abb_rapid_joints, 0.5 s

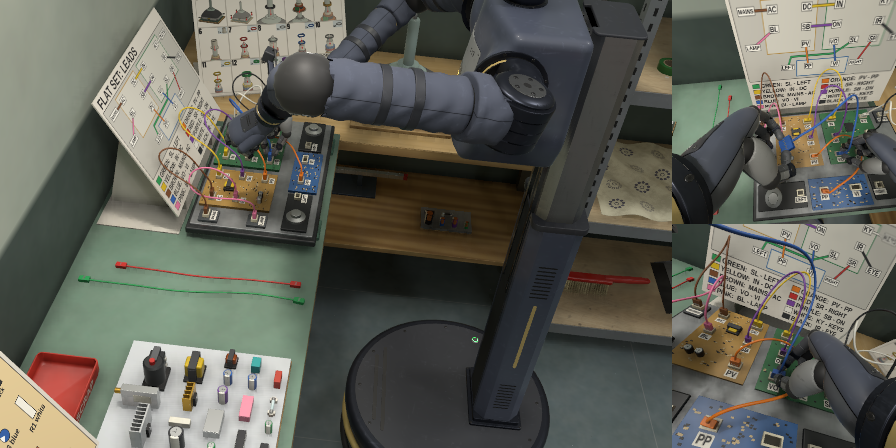R joints 43 58 -80 109 13 -40 93, 505 -202 832, 10 33 -94, 99 -11 7, 0, tips 15 36 124, 17 53 125, 7 45 63, -10 42 56, -22 42 51. L joints 102 16 -125 103 -123 41 -46, 516 -48 956, -14 -52 -84, -93 -21 29, 9, tips 18 -30 107, 18 -63 108, 7 -45 63, -10 -43 56, -22 -42 51. Torso joints 756. Base. Camera 307 1279 1899, 1 -76 -65, -99 -8 7
T_ROB_R: MoveAbsJ [42.8,58.2,-80.0,109.2,13.4,-40.5,92.9], vmax, fine, tool0;
T_ROB_R: g_MoveTo 0.0;
T_ROB_R: Set_thumb [14.6,35.9,123.9];
T_ROB_R: Set_index [16.6,53.3,125.4];
T_ROB_R: Set_middle [6.5,44.7,62.6];
T_ROB_R: Set_ring [-9.9,41.9,56.3];
T_ROB_R: Set_little [-21.6,41.6,51.1];
T_ROB_L: MoveAbsJ [102.2,15.6,-125.2,103.2,-122.6,41.3,-46.1], vmax, fine, tool0;
T_ROB_L: g_MoveTo 8.9;
T_ROB_L: Set_thumb [17.7,-30.0,106.5];
T_ROB_L: Set_index [17.7,-62.8,107.7];
T_ROB_L: Set_middle [6.6,-45.1,62.7];
T_ROB_L: Set_ring [-10.3,-42.7,55.7];
T_ROB_L: Set_little [-21.9,-42.2,51.0];
Set_torso [755.6];
Set_base [0.0,0.0,0.0];

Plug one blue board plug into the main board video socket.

T_ROB_R: MoveAbsJ [41.4,57.1,-79.9,107.1,11.8,-39.3,93.4], vmax, fine, tool0;
T_ROB_R: g_MoveTo 0.4;
T_ROB_R: Set_thumb [17.3,57.0,116.4];
T_ROB_R: Set_index [20.2,31.8,116.0];
T_ROB_R: Set_middle [6.5,44.7,62.2];
T_ROB_R: Set_ring [-10.0,42.5,56.2];
T_ROB_R: Set_little [-21.1,41.2,51.4];
T_ROB_L: MoveAbsJ [102.2,15.4,-125.2,102.8,-122.1,41.1,-46.5], vmax, fine, tool0;
T_ROB_L: g_MoveTo 0.0;
T_ROB_L: Set_thumb [17.2,-34.1,104.5];
T_ROB_L: Set_index [19.0,-55.9,104.0];
T_ROB_L: Set_middle [6.6,-44.3,63.2];
T_ROB_L: Set_ring [-10.4,-43.0,55.3];
T_ROB_L: Set_little [-21.2,-41.3,51.6];
Set_base [0.1,0.0,0.0];
